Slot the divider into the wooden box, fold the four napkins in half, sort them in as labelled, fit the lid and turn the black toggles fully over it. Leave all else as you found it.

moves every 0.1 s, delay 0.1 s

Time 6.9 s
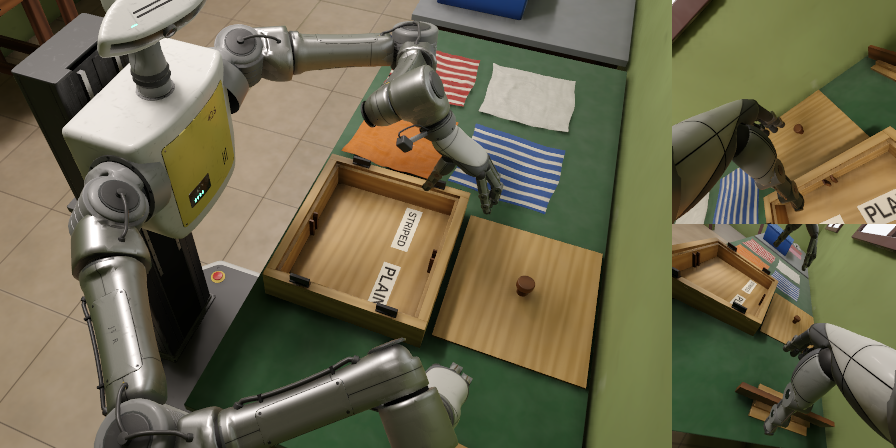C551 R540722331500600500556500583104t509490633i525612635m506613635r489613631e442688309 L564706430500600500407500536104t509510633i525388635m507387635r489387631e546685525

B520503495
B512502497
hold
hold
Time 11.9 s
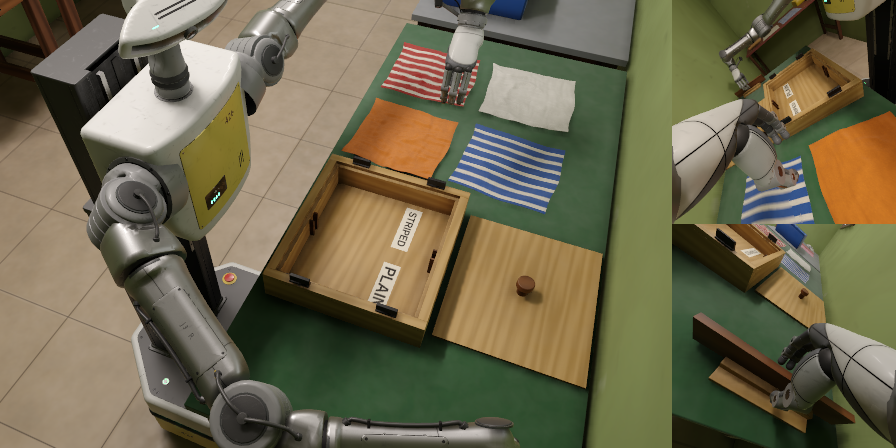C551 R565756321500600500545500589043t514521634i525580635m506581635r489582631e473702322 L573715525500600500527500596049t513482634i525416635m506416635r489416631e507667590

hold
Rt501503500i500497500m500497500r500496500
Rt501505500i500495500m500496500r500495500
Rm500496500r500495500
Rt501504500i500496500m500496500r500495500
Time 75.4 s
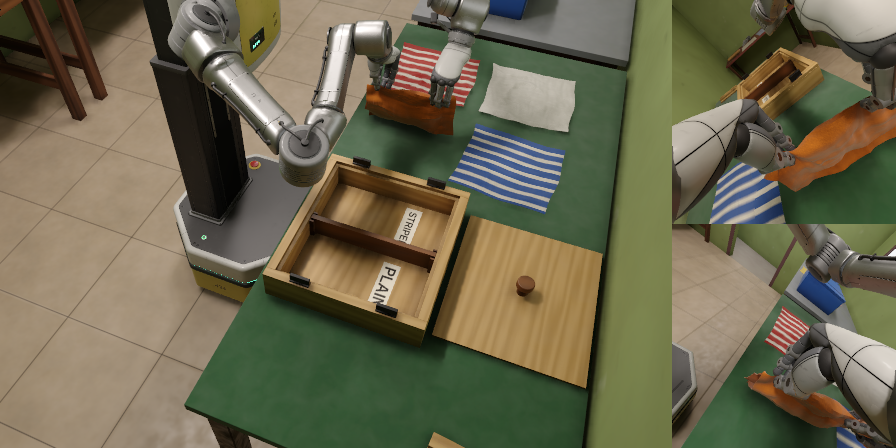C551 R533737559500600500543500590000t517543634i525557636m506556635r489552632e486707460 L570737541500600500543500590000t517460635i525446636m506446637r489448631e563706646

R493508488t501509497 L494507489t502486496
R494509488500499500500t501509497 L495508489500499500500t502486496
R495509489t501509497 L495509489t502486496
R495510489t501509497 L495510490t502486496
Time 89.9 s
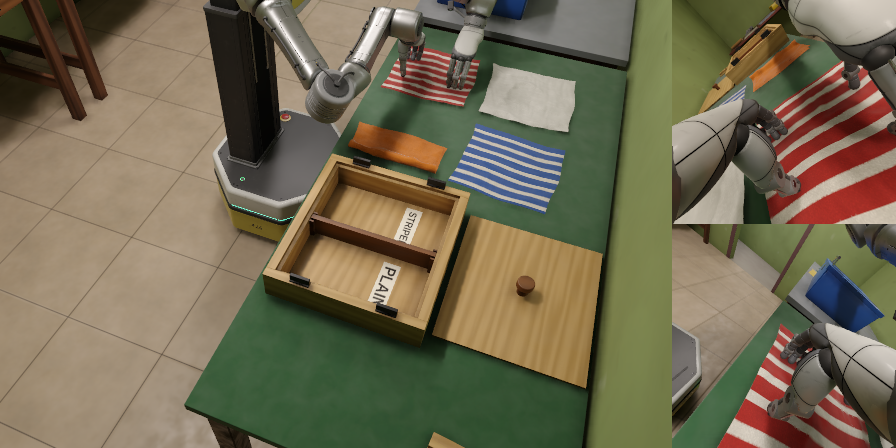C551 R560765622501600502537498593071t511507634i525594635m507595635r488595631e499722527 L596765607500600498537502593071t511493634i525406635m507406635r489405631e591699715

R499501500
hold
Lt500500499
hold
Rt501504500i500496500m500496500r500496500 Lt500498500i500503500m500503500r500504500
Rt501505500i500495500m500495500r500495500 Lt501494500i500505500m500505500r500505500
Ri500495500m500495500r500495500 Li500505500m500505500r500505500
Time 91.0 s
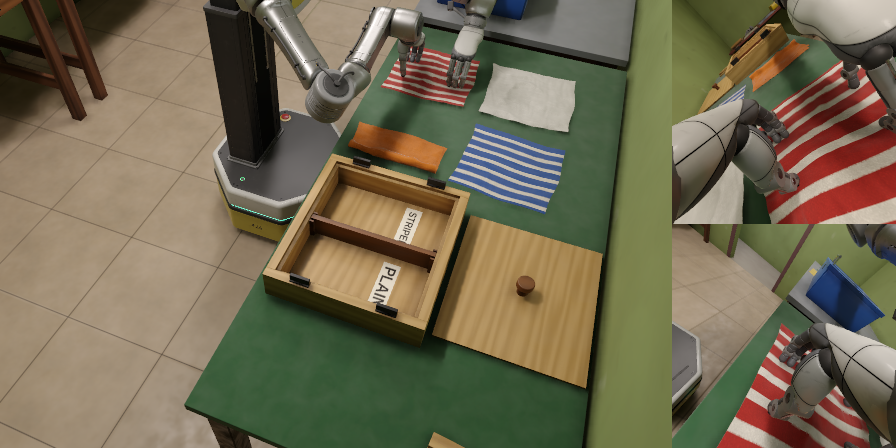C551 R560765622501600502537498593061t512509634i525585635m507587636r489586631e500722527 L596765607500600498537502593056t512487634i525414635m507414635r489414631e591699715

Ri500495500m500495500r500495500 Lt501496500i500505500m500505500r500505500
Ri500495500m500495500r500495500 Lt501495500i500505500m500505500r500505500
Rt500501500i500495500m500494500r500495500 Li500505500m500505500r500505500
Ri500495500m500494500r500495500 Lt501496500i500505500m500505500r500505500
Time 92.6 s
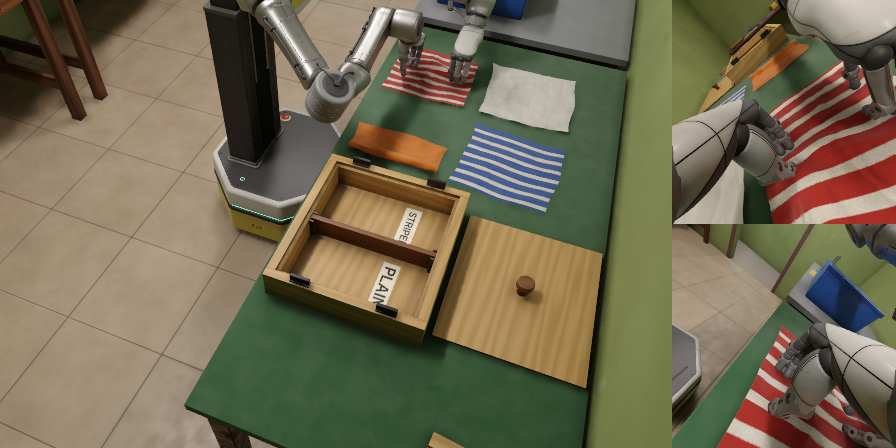C551 R560765622501600502537498593039t512510634i525567635m506562636r489560632e499722527 L596765607500600498537502593015t515471634i525440635m507440635r489440631e591699715

Rm500494500r500494500 Lt501493500i500505500m500505500r500505500
Rt501509500i500499500m500499499r500500499 Lt501492500i500505500m500505500r500505500
Rt502514499i500496499m500498498r500501500 Lt501492500i500506499m500505500r500505500
Rt502517499i499493498m500496498r500501500 Lt502491500
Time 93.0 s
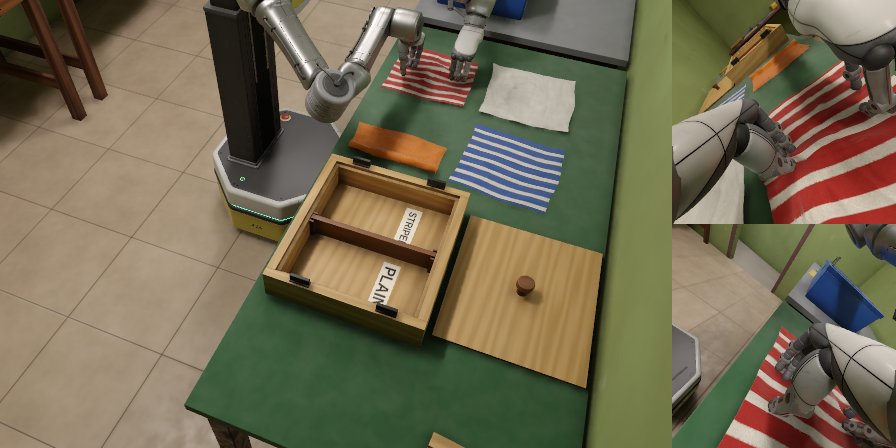C551 R560765622501600502537498593034t512512634i525566635m507560635r489556631e499722528 L596765607500600498537502593004t516466635i525446636m507446636r489446632e591698715

Rt501516499 Lt502490499
Rt501513499i500495499m500496500r500498500 Lt502488499
Rt501510499i500496500m500497500r500497500 Lt502489497i499503499m499504498
Rt500509499i500496500m500496500r500496500 Lt502484495i498506498m499506497
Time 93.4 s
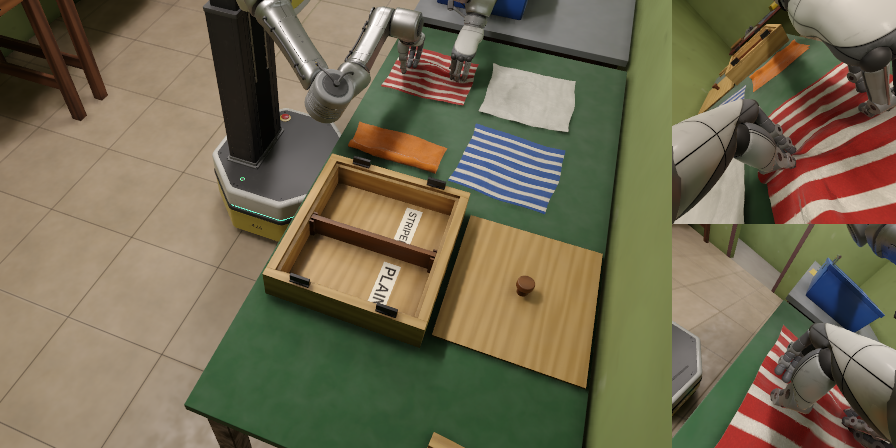C551 R559765622501600502537498593015t514525633i524559633m507555634r489556631e499722527 L596764607500600498537502593000t516463637i525448635m507445637r489448632e591698715

Rt500509499i500496500m500496500r500496500 Lt502482494i498507497
Rt500509499i500496500m500496500 Lt502482494m500506497
Rt500509499i500496500m500496500 Lt502482494
Rt500508499i499495500 Lt502482495
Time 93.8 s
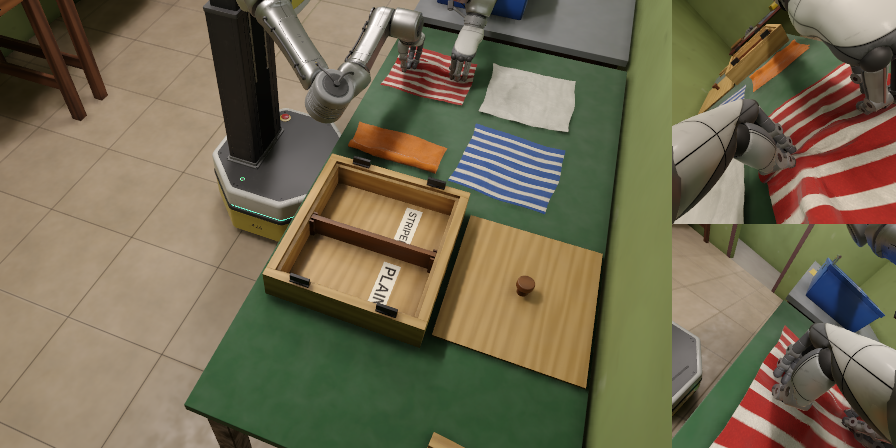C551 R560765622501600502537498593005t515531633i524554634m507550634r489551631e499722527 L596764607500600498537502593000t516462636i526448635m507447636r489448632e591698715

Rt500507499 L499501500t502482495
Rt500506498i499496499 Lt502482495
Rt500504499i500497499 Lt502483495
R499498501t500504499i500497499 L499500500t502483495
R499495500t500503500 L500499501t502483495
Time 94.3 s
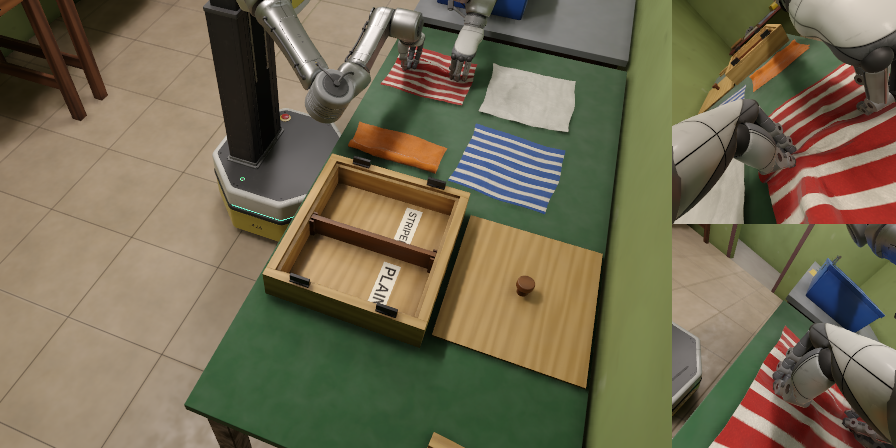C551 R560765622501600502537498593000t517537632i524549634m507548634r489551631e499722527 L596764607500600498537502593000t516462636i526448635m507447636r489448632e591698715

R501494502499501500500t500503499 L500495502t502483495
R503495506t500504499 L500491503t502483495
R503496507499500501500t500504499 L500491503t502483495
Rt500504499i500500499m500504499r500504500 Lt502483495
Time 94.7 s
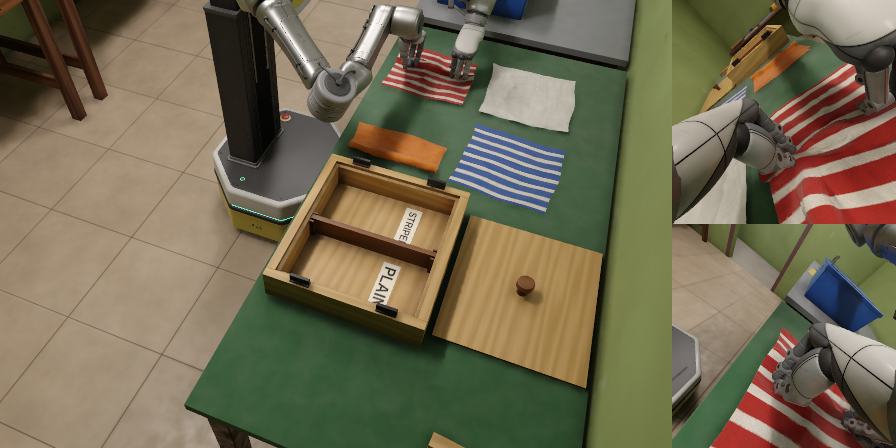C551 R560763623501600501538498593000t517538632i524549634m507548635r489551631e501721528 L596763607500600498537502593000t516462636i526447635m507447636r489448632e591698716

Rt500504499 Lt502483495
Rt500503499i499498499m499499499r500499500 Lt502483495
Rt499502499i499496499 Lt502483495
Rt499499500i500500501m500501501r500501501 L499499501t502483495
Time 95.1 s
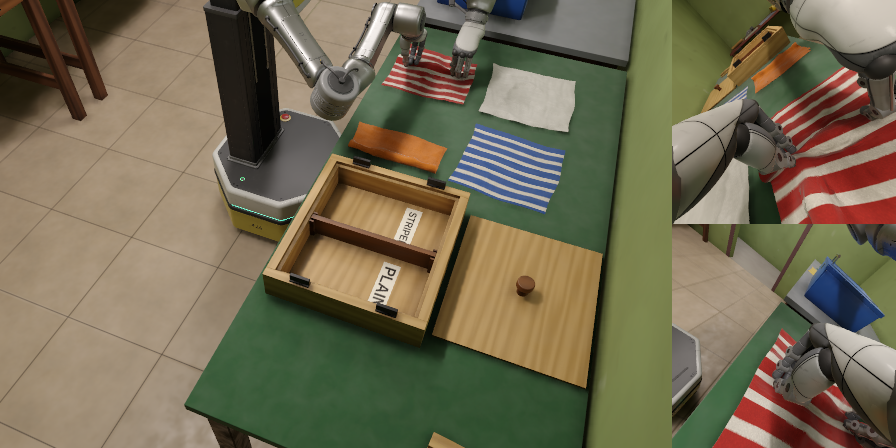C551 R561763624500600501538499593000t517539632i524551634m506551634r489554631e502721529 L596762608500600498537502593000t516462636i526447635m507447636r489448632e592697716

R500499501t497488502i503517504m501518504r500515502 Lt502483495
Rt496475502i502537503m501536503r500534502 L499498501t502483495
R500499502t495473501i501537501m500537501r500535500 L499497501t502483495
Ri498521498m500521498r500521498 L500497501t502483495
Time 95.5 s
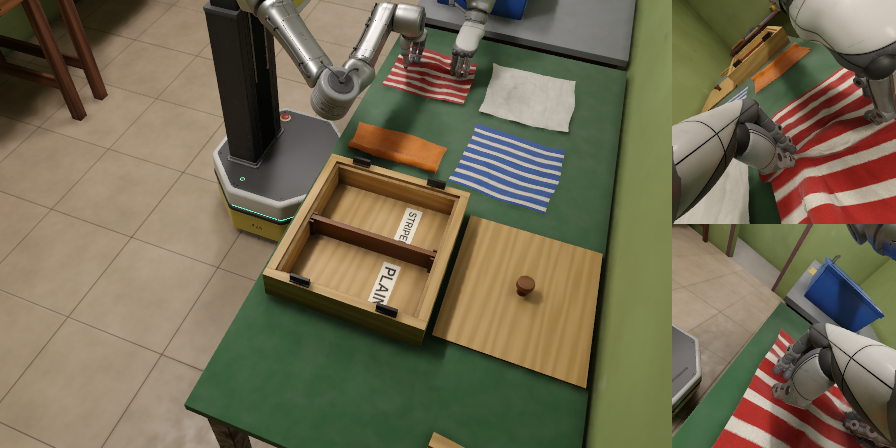C551 R561763624500600501538499593026t515526634i527568638m507568637r489569634e503721529 L596762608500600498537502593000t516462636i526447635m507447636r489448632e592697716

R500499501i498511498m500511498r500511498 Lt502483495
Rm500505499 L499498501t502483495
Lt502483495
Lt502483495
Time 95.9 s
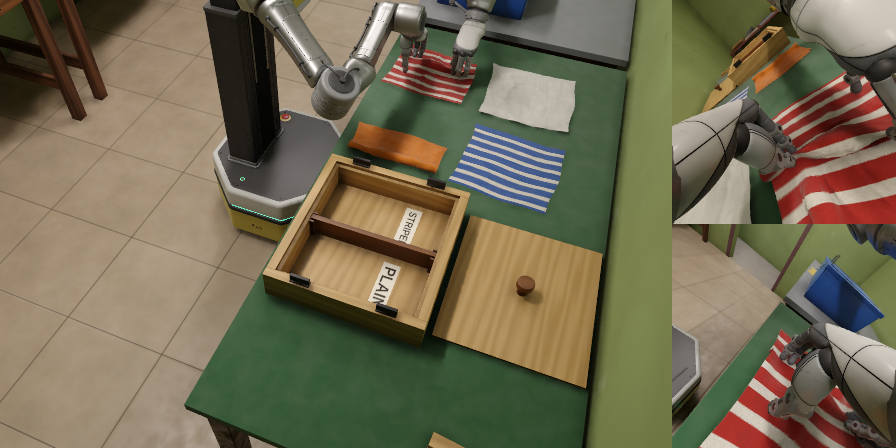C551 R561763624500600501538499593068t512508634i525592636m507593635r489593632e503721529 L596761608500600498537502593000t516462636i526447635m507447636r489448632e592697716

Lt502483495
Lt502483495
Lt502483495
Lt502483495
Lt502483495
Lt502483495
Lt502483495
R499499501 Lt502483495
Lt502483495
Lt502483495
Lt502483495
Lt502483495
Lt502483495
Lt502483495
Lt502483495
Lt502483495
Lt502483495
Lt502483495
Lt502483495
Lt502483495
Lt502483495
Lt502483495
Lt502483495
R500499502500499500500 Lt502483495
R501498504500498499500 Lt502483495
R502497506499497499500 Lt502483495
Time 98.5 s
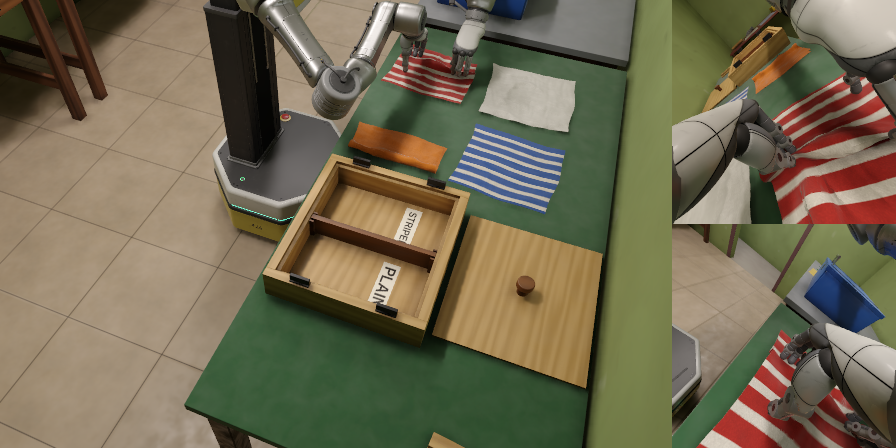C551 R561762625500600501537499593069t512508634i524593636m507594635r489594632e503721530 L596761608500600498537502593000t516462636i526447635m507447636r489448632e592697716

R503497507499496500500 Lt502483495
R503498508500495500500 Lt502483495
R502499508 Lt502483495
R502501505500498500500 L499499500t502483495
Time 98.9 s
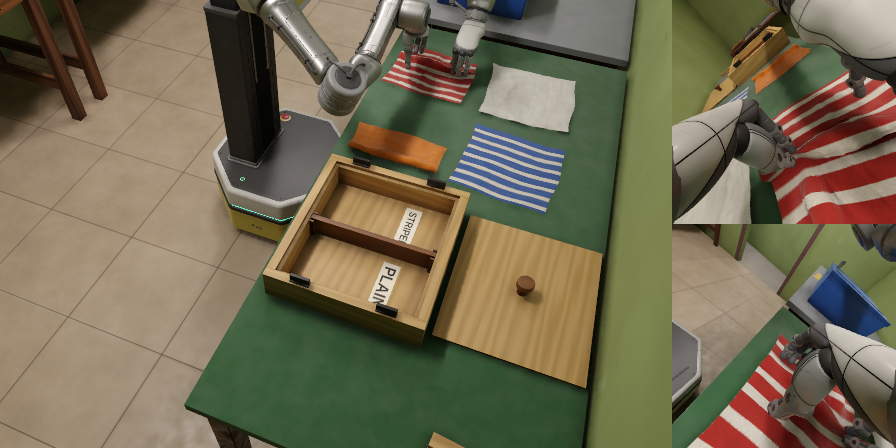C551 R563762628500600500531500595069t512508634i524593636m507594635r489594632e507719532 L596761608500600498537502593000t516462636i526447635m507447636r489448632e592697716

R501504503 Lt502483495
R500507502 Lt502483495
R499507501 Lt502483495
R499504501 Lt502483495
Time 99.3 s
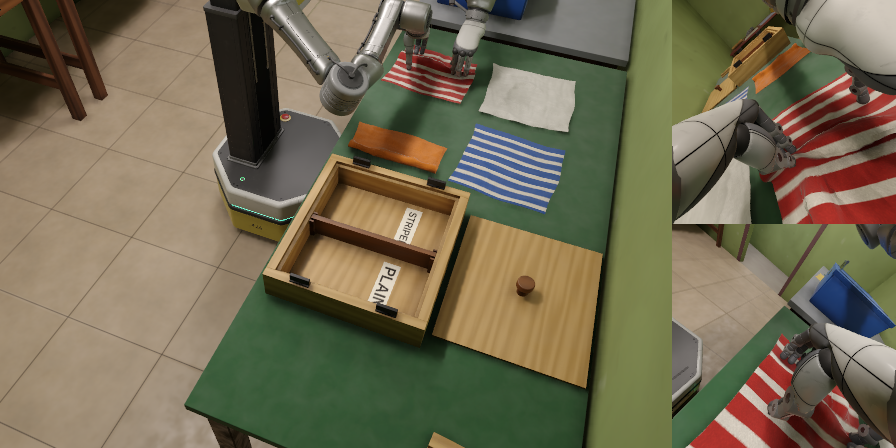C551 R564764629500600500530500595069t512508634i524593636m507594635r489594632e508720533 L596761608500600498537502593000t516462636i526447635m507447636r489448632e592697716

R499502500 Lt502483495
R499501500 Lt502483495
Ri501501500 Lt502483495
Lt502483495
Lt502483495
Rt501504500i500497500m500497500r500497499 Lt502483495
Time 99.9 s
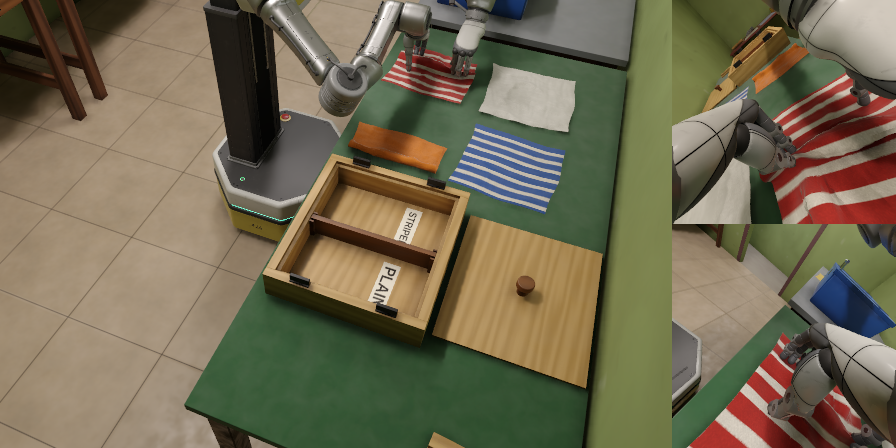C551 R564765629500600501530499595069t512508634i525593636m507593635r489594632e508721533 L596761608500600498537502593000t516462636i526447635m507447636r489448632e592697716

Rt501505500i500496500m500495500r500496499 Lt502483495
Ri500495500r500495500 Lt502483495
Rt501505500i500495500m500495500r500495500 Lt502483495
Rt501505500i500495500m500495500r500495500 Lt502483495
Ri500495500r500495500 Lt502483495
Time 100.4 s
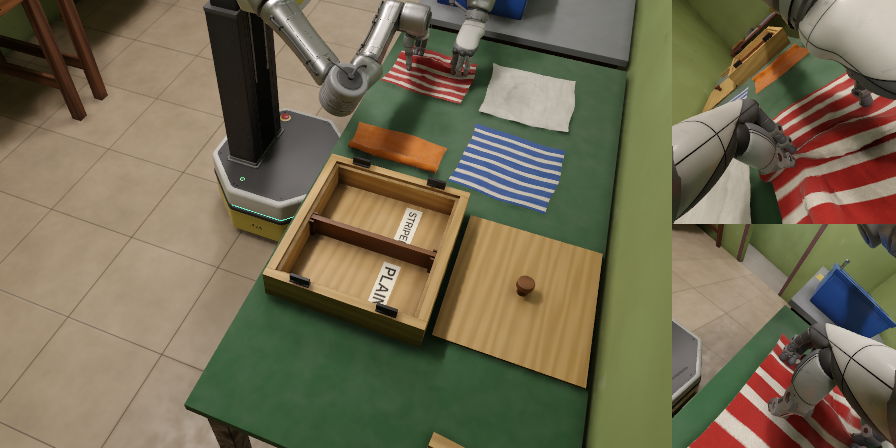C551 R564765629500600501530499595061t512512634i525588636m507591635r489587631e508721533 L596761608500600498537502593000t516462636i526447635m507447636r489448632e592697716

Rt501505500i500495500m500495500r500495500 Lt502483495
Ri500495500m500495500r500495500 Lt502483495
Rt501504500i500495500m500495500r500495500 Lt502483495
Rt501504500i500495500m500495500r500495500 Lt502483495
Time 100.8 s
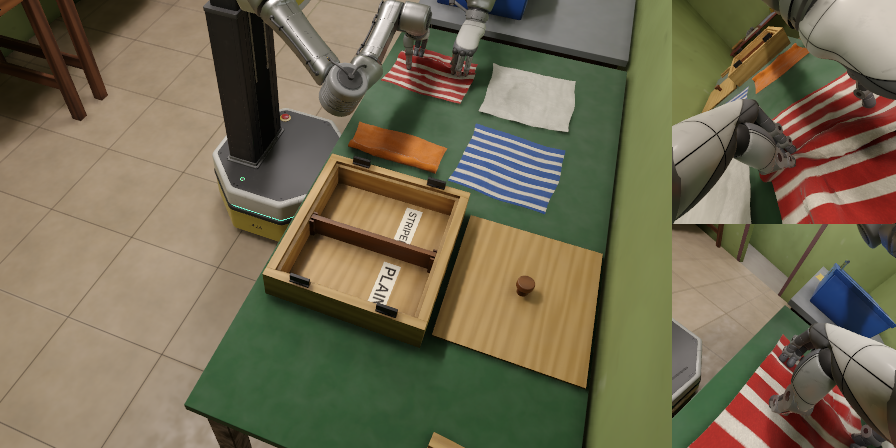C551 R564765629500600501530499595054t513516634i525586636m507586635r489581631e508721533 L596761608500600498537502593000t516462636i526447635m507447636r489448632e592697716

Rt501504500m500495500r500495500 Lt502483495
Rt501504500m500495500r500495500 Lt502483495
Rt501504500i500494499m500495500r500495500 Lt502483495
Rt501505500m500495500r500495500 Lt502483495
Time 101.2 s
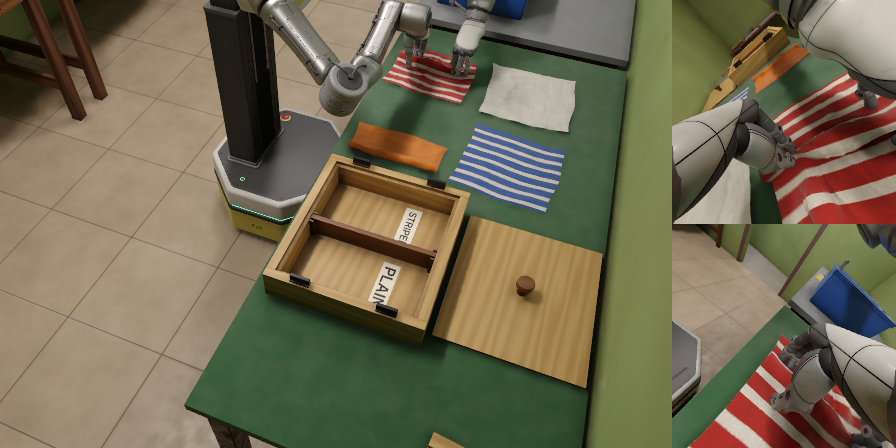C551 R564765629500600501530499595048t513518634i525585636m507579635r489574631e508721533 L596761608500600498537502593000t516462636i526447635m507447636r489448632e592697716

Ri500494500m500495500r500495500 Lt502483495
Rt501505500i500496500m500495500r500495500 Lt502483495
Rt501506500i500496500m500495500r500495500 Lt502483495
Rt501506500i500495500m500495500r500495500 Lt502483495
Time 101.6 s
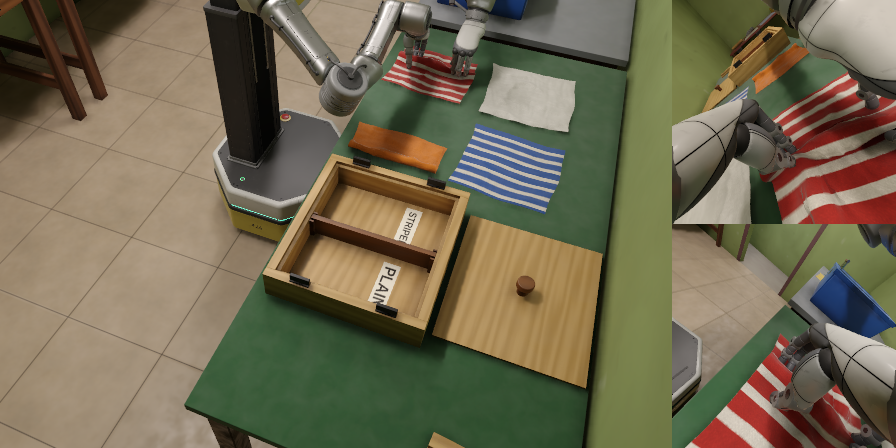C551 R564765629500600500530500595040t514520634i525579635m507574635r489568631e508721533 L596761608500600498537502593000t516462636i526447635m507447636r489448632e592697716

Ri500495500m500495500r500495500 Lt502483495
Rt501507500i500495500m500494500r500495500 Lt502483495
Rt501506500i500495500m500499500r500495500 Lt502483495
R498502499500500500500t501506500i500495500r500495500 Lt502483495
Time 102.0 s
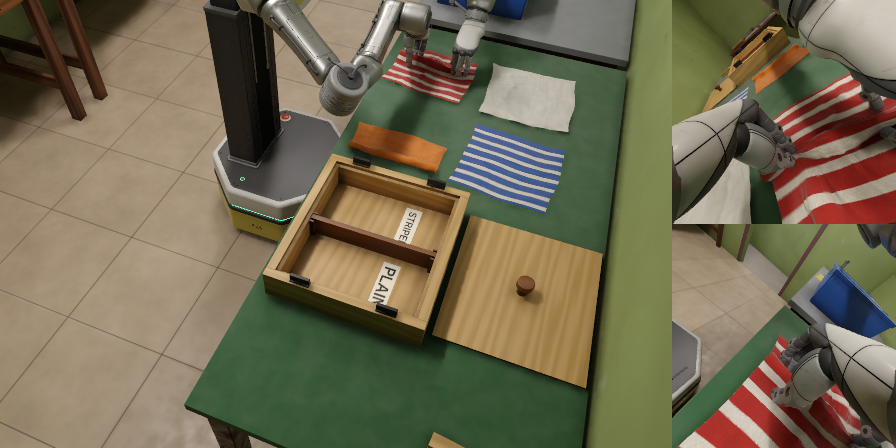C551 R564764629500600501530499595029t515526634i525572635m507571636r489561631e508721533 L596761608500600498537502593000t516462636i526447635m507447636r489448632e592697716

Rt501506500i500495500r500495500 Lt502483495
Rt501507500i500495500r500495500 Lt502483495
Rt501507500i500495500r500495500 Lt502483495
R499502501t501508499i500495500r500496500 Lt502483495
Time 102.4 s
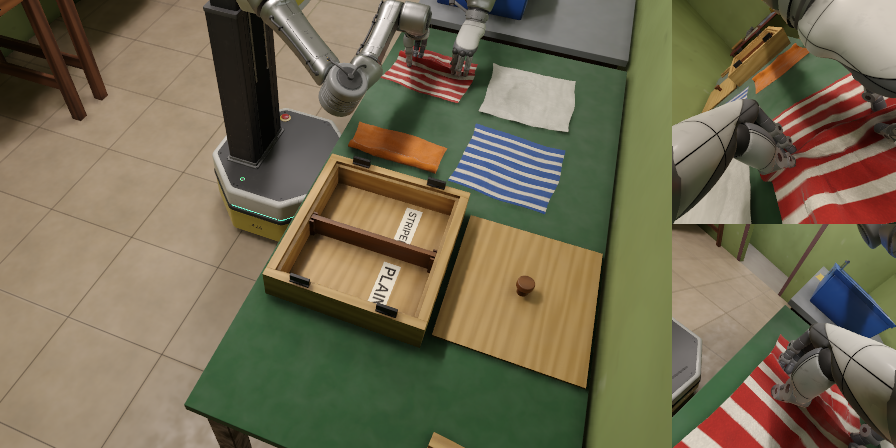C551 R564764629501600500530500596023t515530635i525566636m507572636r489555631e508721533 L596761608500600498537502593000t516462636i526447635m507447636r489448632e592697716

Rt501503499i500494500 Lt502483495
Ri500494500 Lt502483495
Ri500494500 Lt502483495
Ri500493499 Lt502483495
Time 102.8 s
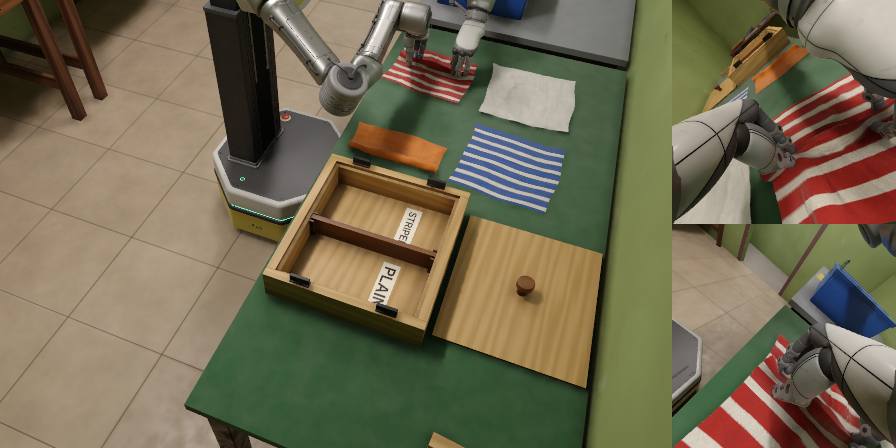C551 R564764629500600500530500596019t515530635i525560636m507571636r489552631e508721533 L596761608500600498537502593000t516462636i526447635m507447636r489448632e592697716

Ri500493499 Lt502483495
Rt500503499i499497499m500498499r500506500 Lt502483495
Rt501508498i498496498m500497499r500505500 Lt502483495
Rt501512497i498495497m500496498 Lt502483495
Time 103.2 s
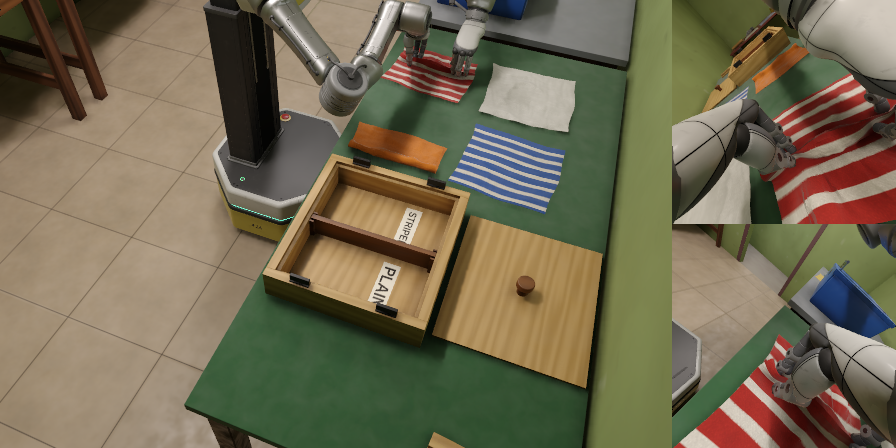C551 R564765629501600501530499595012t516533634i525553635m507570635r489555631e508721533 L596761608500600498537502593000t516462636i526447635m507447636r489448632e592697716

Rt501512497m500497499 Lt502483495
Rt501511498 Lt502483495
Rt501510498i500498499 Lt502483495
Rt501510498i500497499m500499501r500499500 Lt502483495
Rt501510497m500498500 Lt502483495
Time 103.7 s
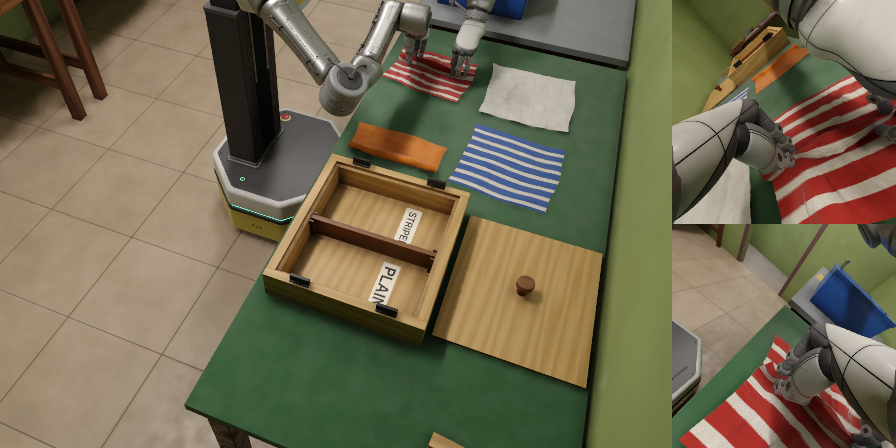C551 R564765629500600501530499595006t516537634i524551635m507566634r489556631e508721533 L596761608500600498537502593000t516462636i526447635m507447636r489448632e592697716

Rt501510497i499496498r500498500 Lt502483495
Rt501511497i499495498m500498499 Lt502483495
Rt501510497m500499500 Lt502483495
Rt501511497r500499500 Lt502483495
Rt501511497 Lt502483495
Rt501511497m500499500 Lt502483495
R498499500t501511497 L500498501t502483495
R498497500t501511497 L500497501t502483495
R499494500499501500500t501511497r500499500 L500496502501500500500t502483495
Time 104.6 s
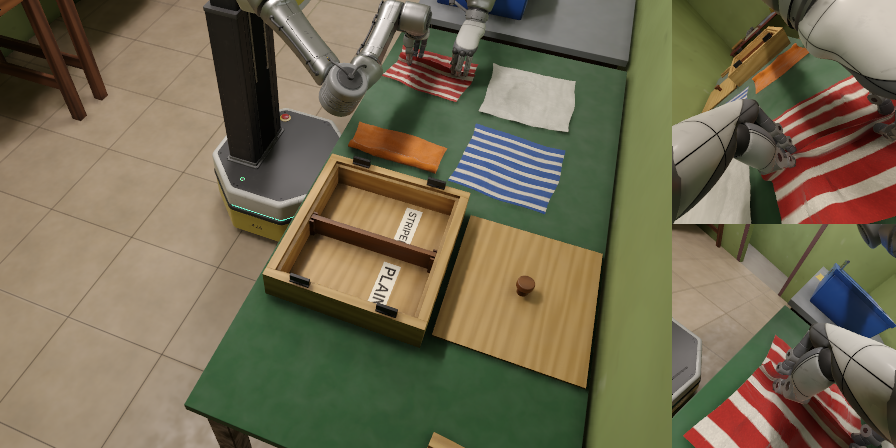C551 R564764629500600501530499595003t516538634i525551635m507563634r489554632e508721533 L596761608500600498537502593000t516462636i526447635m507447636r489448632e592696716

R499491501499502500500t501511497 L500494503t502483495
R499488502500502500500t501511497i498495498 L501492505501500499500t502483495e501491500
R499486502500502500500t501511497 L501490506t502483495
R499485502t501511497m500499500 L501489507501500500500t502483495
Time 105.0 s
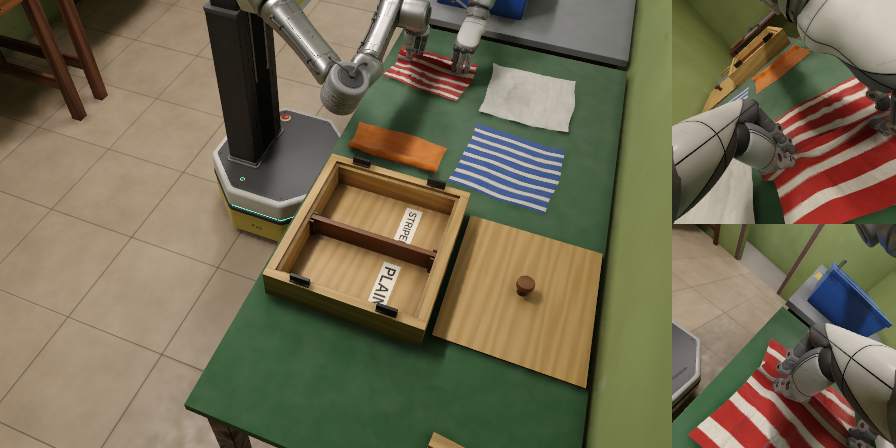C551 R564761629500600500532500595003t517538634i525551635m507563634r489553632e509719533 L597759610500600499537501593000t516462636i526447635m507447637r489448632e592694717

R499485503500501500500t501511497 L502489507t502483495
R500485503500501500500t501511497 L503487507t502483495
R500485504500501500500t501511497i499494498 L503486507t502483495
R499485505500501500500t501511497 L502486508t502483495
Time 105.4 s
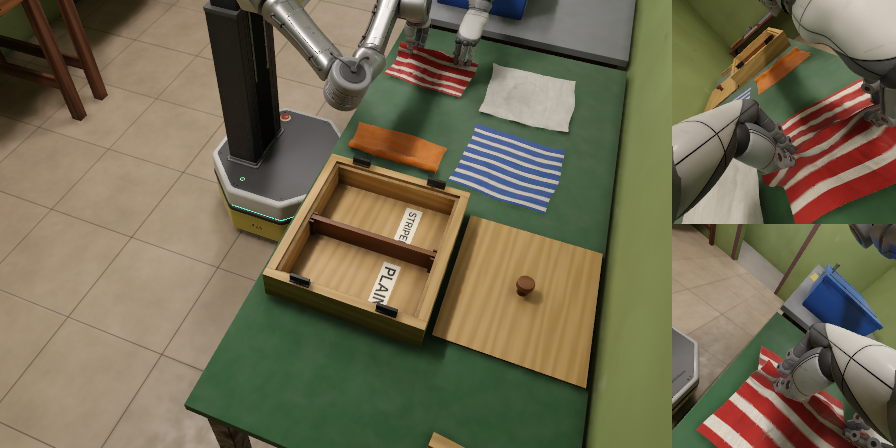C551 R564755630500600500534500594002t517539634i524552635m507562634r489553632e510716533 L598754613500600500537500593000t516462636i526447635m507447637r489448632e592691720

R499486505500501500500t501510497 L502487508t502483495
R499486504500501500500t501510497r500499500 L502487507t502483495
R500485503t501510497 L503486506t502483495
R500485504500501500500t501510497 L502486506t502483495
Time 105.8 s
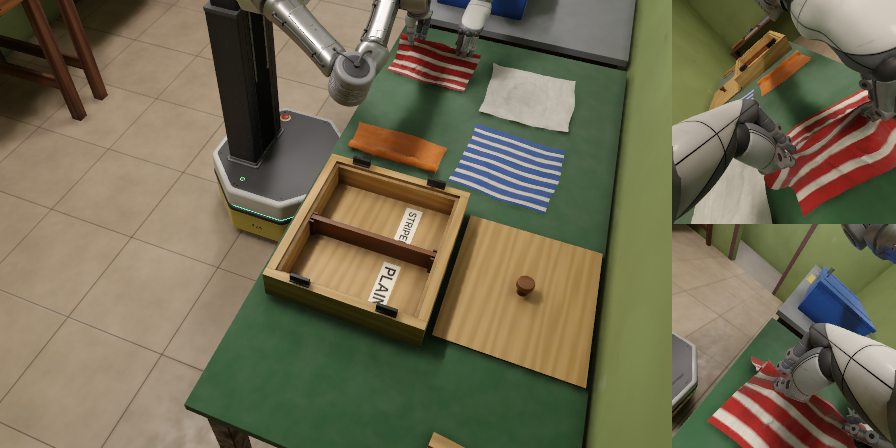C551 R564749632500600500535500594002t517539634i525552635m507562634r489554632e513713534 L599748616500600500537500593000t516462636i526447635m507447636r489448632e592688723

R499486504t501510497 L502486506t502483495
R499486504t501510497 L502486506t502483495
R499485504t501510497 L502486505t502483495
R500485504500501500500t501510497 L502486505t502483495
